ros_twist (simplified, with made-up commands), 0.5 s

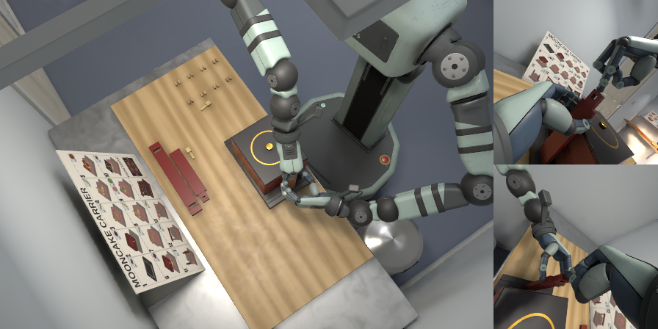R 483 93 216, 1 1 -100, 58 81 1, 0, tips 18 37 68, 15 39 104, 5 36 63, -8 33 56. L 482 97 160, -19 -98 2, -98 19 -4, 32, tips 12 -16 104, 18 -61 105, 3 -60 105, -10 -60 102. Base. Camera 806 310 1351, -21 -26 -94, -72 69 -3

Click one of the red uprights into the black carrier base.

right_twist: {linear: {x: -0.001, y: 0.001, z: 0.047}, angular: {x: 0.00, y: 0.00, z: 0.00}}
right_gripper: {position: 0.000}
right_thumb: {thumb_x: 0.000, thumb_y: 0.000, thumb_z: 0.000}
right_index: {index_x: 0.002, index_y: -0.014, index_z: -0.006}
right_middle: {middle_x: 0.000, middle_y: 0.000, middle_z: 0.000}
right_ring: {ring_x: 0.000, ring_y: 0.000, ring_z: 0.000}
left_twist: {linear: {x: 0.001, y: -0.001, z: 0.009}, angular: {x: 0.00, y: 0.00, z: 0.00}}
left_gripper: {position: 0.018}
left_thumb: {thumb_x: 0.002, thumb_y: 0.008, thumb_z: 0.001}
left_index: {index_x: 0.000, index_y: -0.003, index_z: 0.002}
left_middle: {middle_x: 0.000, middle_y: -0.005, middle_z: 0.002}
left_ring: {ring_x: -0.001, ring_y: -0.003, ring_z: 0.001}
cmd_vel: {linear: {x: 0.000, y: 0.000}, angular: {z: 0.000}}
